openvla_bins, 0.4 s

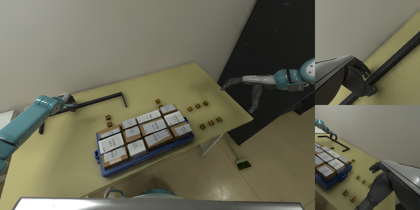R 318 -23 519, -33 72 62, -49 -69 54, 96, tips 16 -21 118, 21 115 119, 4 116 120. L -490 8 745, -6 50 87, 38 81 -44, 36, tips 15 -21 125, 21 -74 126, 4 -71 125. Base. Head 1 52. Camera 611, 0 -62 -79

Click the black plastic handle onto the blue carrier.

128 128 128 128 128 128 255 128 128 128 128 128 128 128 128 128 128 128 128 128 128 128 82 128 125 128 128 131 127 128 130 128 128 128 128 128 128
